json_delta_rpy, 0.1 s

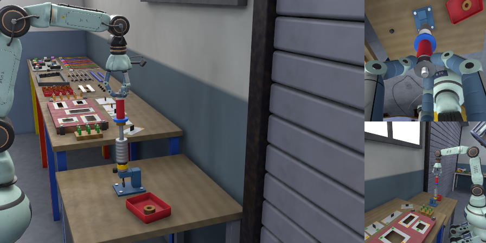R 397 -81 403, 0 0 -100, -85 -53 0, 26, tips 0 -21 145, 20 6 145, -15 15 145. Base. Camera -319 -1431 753, 57 77 -29, 80 -60 0

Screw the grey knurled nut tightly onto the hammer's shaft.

{"arm": {"rotation": {"roll": 0.0, "pitch": 0.0, "yaw": -1.2}, "grip": 0.08, "thumb": {"thumb_x": 1.0, "thumb_y": 0.4, "thumb_z": -0.3}, "index": {"index_x": -1.0, "index_y": 2.6, "index_z": -0.1}, "middle": {"middle_x": -1.1, "middle_y": -1.0, "middle_z": 0.0}}}
